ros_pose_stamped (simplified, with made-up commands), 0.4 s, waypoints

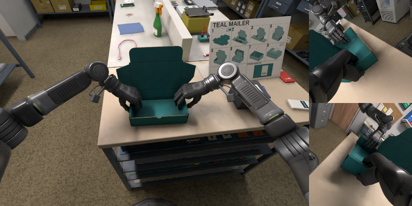R 496 -128 32, -2 24 -97, -6 97 24, 12, tips 16 37 122, 21 63 125, 4 64 124, -12 65 121, -27 64 109. L 483 99 24, 0 0 -100, 5 100 0, 4, tips 15 -39 123, 19 -58 125, 4 -57 125, -12 -57 120, -27 -57 109. Base. Head 0 48. Camera 79 0 542, 66 0 -76, 0 -100 0
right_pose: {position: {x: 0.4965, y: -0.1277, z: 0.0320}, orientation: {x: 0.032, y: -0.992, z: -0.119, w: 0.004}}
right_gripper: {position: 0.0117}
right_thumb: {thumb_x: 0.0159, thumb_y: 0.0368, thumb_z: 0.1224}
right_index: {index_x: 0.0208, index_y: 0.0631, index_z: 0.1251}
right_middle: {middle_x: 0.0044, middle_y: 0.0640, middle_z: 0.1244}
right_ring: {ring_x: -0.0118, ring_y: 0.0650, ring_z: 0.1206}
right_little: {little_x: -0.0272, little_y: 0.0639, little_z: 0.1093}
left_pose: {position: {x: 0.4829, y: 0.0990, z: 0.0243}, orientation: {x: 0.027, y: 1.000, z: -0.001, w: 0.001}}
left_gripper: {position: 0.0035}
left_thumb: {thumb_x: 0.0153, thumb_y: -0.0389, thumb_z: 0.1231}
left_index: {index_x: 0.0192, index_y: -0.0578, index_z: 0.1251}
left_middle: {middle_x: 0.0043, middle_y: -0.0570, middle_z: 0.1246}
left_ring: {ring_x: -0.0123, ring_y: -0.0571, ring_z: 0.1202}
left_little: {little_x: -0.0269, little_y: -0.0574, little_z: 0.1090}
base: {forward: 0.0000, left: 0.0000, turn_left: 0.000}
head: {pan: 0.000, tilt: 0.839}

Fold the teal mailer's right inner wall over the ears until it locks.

right_pose: {position: {x: 0.4961, y: -0.1254, z: 0.0336}, orientation: {x: 0.030, y: -0.992, z: -0.120, w: 0.004}}
right_gripper: {position: 0.0005}
right_thumb: {thumb_x: 0.0177, thumb_y: 0.0571, thumb_z: 0.1139}
right_index: {index_x: 0.0202, index_y: 0.0498, index_z: 0.1204}
right_middle: {middle_x: 0.0047, middle_y: 0.0594, middle_z: 0.1223}
right_ring: {ring_x: -0.0126, ring_y: 0.0648, ring_z: 0.1205}
right_little: {little_x: -0.0266, little_y: 0.0607, little_z: 0.1087}
left_pose: {position: {x: 0.4819, y: 0.0995, z: 0.0207}, orientation: {x: 0.024, y: 1.000, z: -0.001, w: 0.000}}
left_gripper: {position: 0.0000}
left_thumb: {thumb_x: 0.0178, thumb_y: -0.0621, thumb_z: 0.1123}
left_index: {index_x: 0.0196, index_y: -0.0400, index_z: 0.1179}
left_middle: {middle_x: 0.0046, middle_y: -0.0507, middle_z: 0.1219}
left_ring: {ring_x: -0.0123, ring_y: -0.0568, ring_z: 0.1200}
left_little: {little_x: -0.0270, little_y: -0.0578, little_z: 0.1090}
base: {forward: 0.0000, left: 0.0000, turn_left: 0.001}
